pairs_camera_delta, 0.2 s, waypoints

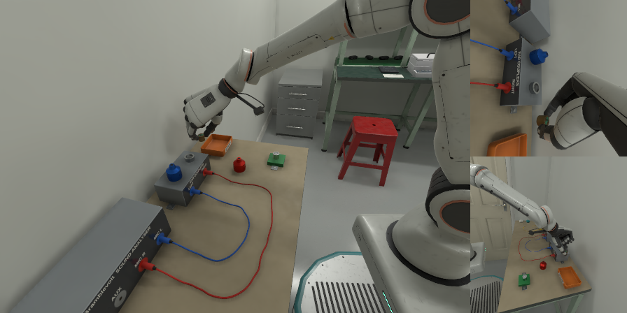R -121 -78 784, -22 43 88, -85 35 -39, 6, tips 21 46 176, 22 86 178, 10 61 93, -14 58 83, -30 58 75. Base. Camera 521, -6 -80 -59

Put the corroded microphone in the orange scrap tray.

position x=+20 y=-14 z=+40 rotation rx=+0.8 ry=+3.0 rz=+2.2 grip=-6 thumb thumb_x=+1 thumb_y=+12 thumb_z=-4 index index_x=+2 index_y=-11 index_z=-4 middle middle_x=+0 middle_y=+0 middle_z=-3 ring ring_x=-1 ring_y=+2 ring_z=-2 little little_x=+0 little_y=+1 little_z=-2 | base forward=+0 left=+0 turn_left=+0.0
